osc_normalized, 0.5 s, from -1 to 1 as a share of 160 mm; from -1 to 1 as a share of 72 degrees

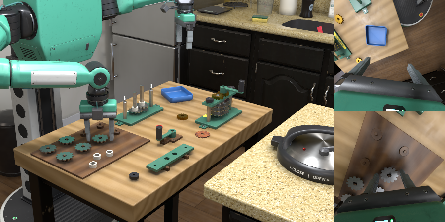R 520 -250 27, 1 1 -100, 77 64 1, 61. L 436 329 203, 1 -1 -100, -82 58 -2, 110. Base. Camera 1488 -1197 699, -55 74 -40, 80 60 1

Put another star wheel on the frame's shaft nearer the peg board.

[-0.003, 0.003, -0.002, -0.001, 0.002, 0.000, 0.25, 0.000, 0.000, 0.000, 0.000, 0.000, 0.000, -1.00, 0.000, 0.000, 0.000]
